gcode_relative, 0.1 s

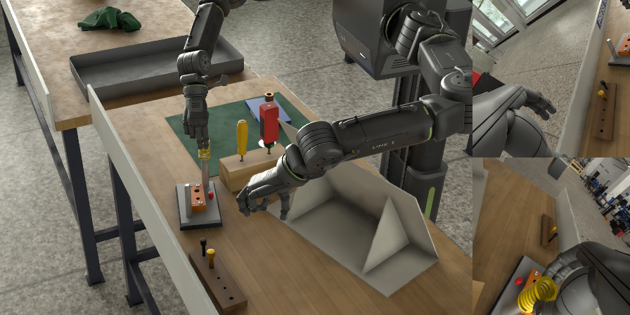R 522 -29 165, -3 4 -100, 29 96 3, 26, tips 13 19 105, 20 58 106, 6 57 106, -9 34 51, -18 34 46. L 524 447 295, -1 0 -100, -83 56 0, 56, tips 12 -5 105, 20 -74 106, 5 -74 106, -8 -34 56, -18 -33 50. Base. Camera 873 1370 1093, -25 -79 -56, -95 31 -1

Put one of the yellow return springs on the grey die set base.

T1 G91 G1 X0.1 Y0.3 Z-10.0 A0.0 B0.0 C0.0 S11.4
T2 G91 G1 X0.0 Y0.0 Z0.0 A0.0 B0.0 C0.0 S56.6
